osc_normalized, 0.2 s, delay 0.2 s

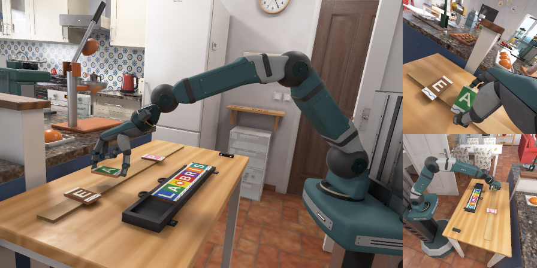R 751 144 53, 7 30 -95, 98 -21 1, 48, tips 15 3 125, 15 88 126, 6 44 67. Camera 512 761 308, 1 -98 -22, -99 -3 10

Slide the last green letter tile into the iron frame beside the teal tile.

[-0.210, -0.190, 0.003, -0.052, 0.009, -0.003, 0.30, 0.004, 0.006, -0.005, 0.000, 0.000, 0.000, 0.000, 0.000, -0.010]
